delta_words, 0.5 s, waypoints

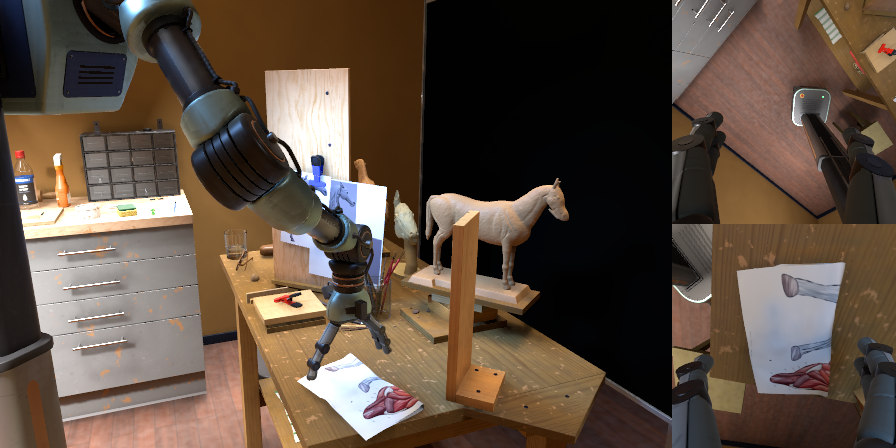R 19 500 889, 1 100 0, 81 -1 59, 126, tips 0 -85 139, 12 84 141, -12 84 141. L -686 -24 1292, 0 100 0, 90 0 -43, 126, tips 0 75 145, 12 -74 147, -12 -74 147. Camera 1353, 0 25 97, 100 1 0

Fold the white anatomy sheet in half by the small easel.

R left 3 down 13 away 9 tipaway 2 tipright 3t500509505i500491506m500491505 L right 0
